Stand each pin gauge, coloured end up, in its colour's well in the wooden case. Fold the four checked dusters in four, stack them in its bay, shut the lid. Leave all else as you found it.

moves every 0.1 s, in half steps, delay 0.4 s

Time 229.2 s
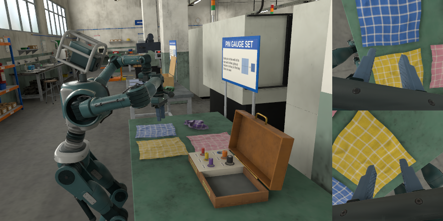C515 R488609591504600499451501413041e468557519 L468589676504599512598499480041e409534721

R504546499501534502500 L516574464496486501500e543514482
R502546499501534502500 L518572463496486501500e545516481
R503546500501534502500 L518572463494486499500e544518479
R503546500501534502500 L516574464494488499500e544522479
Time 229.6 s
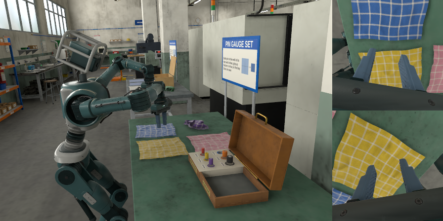C515 R488617591504600499433502426041e469561519 L470602670503600509599498489041e417536717

R504546499501536502500 L516574464493486500500e544524476
R503546500501536502500 L518572463496486501500
R503546500501534502500 L518572463496486501500
R503544500503534500500 L516574464494488499500
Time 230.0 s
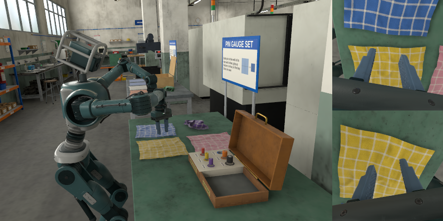C515 R489627590502600499416501445041e469566519 L474618662501600506600499499041e426539713

R503546500503534500500 L516574464494486499500
R503544500501532502500e502518503 L515568465496488501500
R502526499501520502500e502506506 L511542478497492500500
R500508500
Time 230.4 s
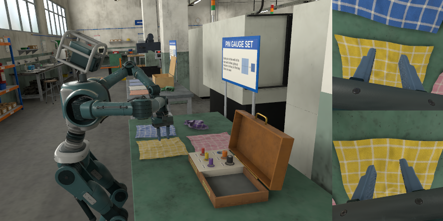C515 R490638590501600499404501472041e470570520 L478636653500600502599500510041e436546707

hold
R500498500500500500500
R500504500 L500504500
R499520498 L499520498
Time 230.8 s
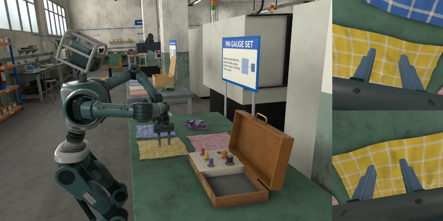C515 R490643590500600500401500484041e470573520 L479643649500600500599500515041e441551702

R498538497 L495538496e509536506
R497548495 L495548496
R497550495 L497550495
R495550493 L497548495
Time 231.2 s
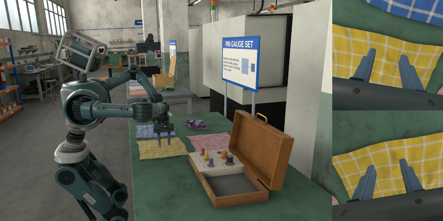C515 R490644590500600500401500484041e470573520 L479645649500600500599500515041e442552702

R495546493 L497544495e507532500
R498528497 L498528497
hold
L500500500
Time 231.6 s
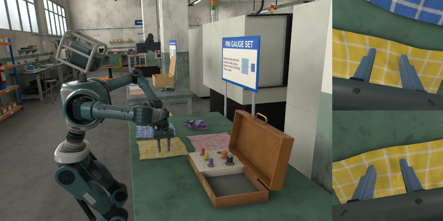C515 R489656589500600500401500484041e470578520 L478656648500600500599500515041e444559702

hold
hold
R500502500 L500502500
R500504500 L500506500
R500508500 L500508500
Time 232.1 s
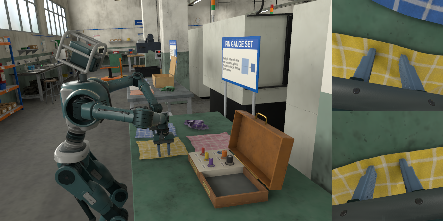C515 R489659589500600500401500484041e470580520 L478658647500600500599500515041e445563702

R500508500 L500506500
R500508500 L500506500
R500508500
hold
hold
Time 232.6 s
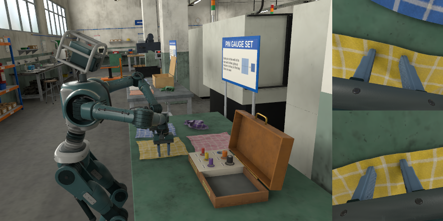C515 R488659589500600500401500484041e470581520 L478659647500600500599500515041e445563702

L500508500
R500506500 L500506500
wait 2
R500506500500500500490 L500506500500500500490
R500506500500500500490 L500506500500500500490
R500506500500500500490 L500506500500500500490
R500506500500502500490 L500506500500500500490
R500506500500500500490 L500506500500500500490
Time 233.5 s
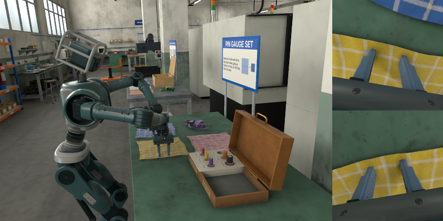C515 R489660589500600500401500484041e470581521 L478659647500600500599500515041e445563702

R499508498500500500490 L498506501500500500490
R499508498500500500490 L498506501500500500490
R500506497501500502494 L501506502500500500494
R502506499501500502495 L501506502500500500494
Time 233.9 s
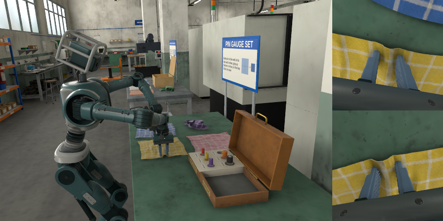C515 R488660589500600500401500484020e470581521 L478659647500600500599500515021e445563702

hold
R499508498
hold
hold
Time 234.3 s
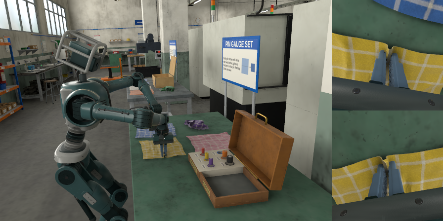C515 R488660589500600500401500484003e470581520 L478659647500600500599500515003e445563702

hold
hold
R500506497 L498508501
hold
L498506501
R500508500
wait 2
R499506498
hold
L498508501
hold
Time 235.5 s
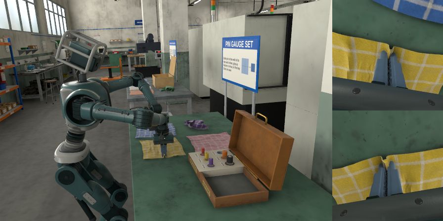C515 R488660589500600500401500484003e470581520 L478659647501600500599499515003e445563702

L498506501
R500508500
hold
hold
hold
R499506498 L498508501
hold
hold
R499508498 L498506501
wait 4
R499506498
L498508501
hold
R499508498 L498506501
hold
hold
hold
L498508501
hold
L498506501
hold
hold
R499506498
L498508501
hold
R499508498 L498506501
hold
hold
hold
L498508501
hold
hold
R500504497 L500504503
R500500497 L500502503500500503500
R500498497 L500498503
R499494498 L500492503501500502500
R502478499 L501476502
R504462499 L504462502
